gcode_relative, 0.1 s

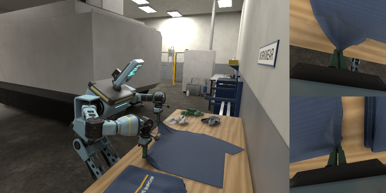R 492 -234 856, 0 -1 -100, 2 -100 1, 5. L 398 239 916, 4 0 -100, 1 -100 0, 4. Base. Camera 931 -1200 1449, -41 89 -20, 90 43 2

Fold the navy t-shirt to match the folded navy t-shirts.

T1 G91 G1 X5.7 Y0.3 Z3.8 A0.0 B0.0 C0.0 S6.7
T2 G91 G1 X10.2 Y-0.1 Z8.9 A0.0 B0.0 C0.0 S6.6
